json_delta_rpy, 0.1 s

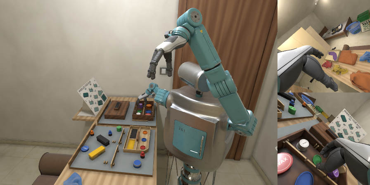R -166 -623 96, 2 0 -100, 62 -78 1, 31, tips 15 23 124, 24 69 126, 6 68 125. L 447 8 676, 20 0 -98, -98 0 -20, 96, tips 15 12 123, 21 -106 124, 4 -106 125. Base. Camera 919 335 847, -68 -62 -39, -67 74 -1

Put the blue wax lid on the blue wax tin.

{"right": {"position": {"x": 22.8, "y": -5.4, "z": 1.6}, "rotation": {"roll": 0.0, "pitch": 0.0, "yaw": 3.1}, "grip": 0.65, "thumb": {"thumb_x": 0.4, "thumb_y": -5.2, "thumb_z": 0.1}, "index": {"index_x": 0.0, "index_y": 9.4, "index_z": 0.1}, "middle": {"middle_x": 0.0, "middle_y": 5.8, "middle_z": 0.1}}}
